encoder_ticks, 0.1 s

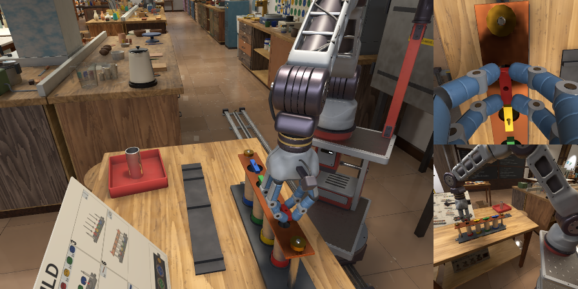R joints -7 38 83 0 60 54, 896 73 170, 0 0 -100, 68 -74 -1, 7, tips 18 -12 146, 18 11 146, -18 13 146, -18 -10 146. Torso joints 445. Base. Camera 1343 219 572, -71 -51 -48, -57 82 -2
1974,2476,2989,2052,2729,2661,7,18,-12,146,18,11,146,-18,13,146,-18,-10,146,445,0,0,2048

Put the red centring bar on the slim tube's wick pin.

1973,2478,2989,2052,2726,2667,0,18,-3,143,18,-3,141,-18,-1,140,-18,4,140,445,0,0,2048
